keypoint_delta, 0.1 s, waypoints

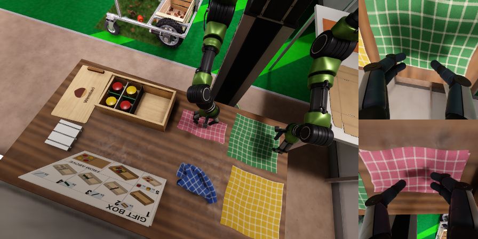R 181 759 337, -1 100 -1, -97 -1 24, 50, tips 0 -34 145, 12 33 147, -12 33 146. L 547 759 227, -6 99 -14, 33 16 93, 50, tips 0 35 146, 12 -33 146, -12 -33 147. Base. Camera 813, 6 91 41, 100 -7 0

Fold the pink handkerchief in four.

R503502494504500495500500511t500499500i500500500m500500500 L515503491505500507501501498t500501500i500500500m500500500 B500500500
